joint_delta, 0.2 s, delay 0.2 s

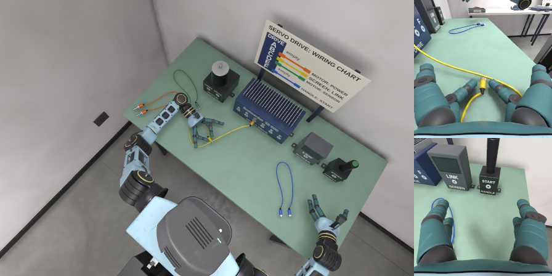R joints -19 32 29 131 53 -62 80, 480 -358 144, 83 19 -53, 22 -98 0, 112, tips 19 -66 131, 19 66 131, -19 66 131, -19 -66 131. L joints 23 40 -19 67 115 -98 -10, 445 226 41, -15 -94 -31, -99 16 0, 112, tips 19 86 120, 19 -86 120, -19 -18 131, -19 18 131. Torso joints 724. Base. Camera 140 -7 1187, 24 20 -95, 62 -78 0

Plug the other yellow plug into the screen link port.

R500500500500500499500500t500500500i500500500m500500500r500500500 L538481473449478466470500t500500500i500500500m500499499r500501499 B500500500
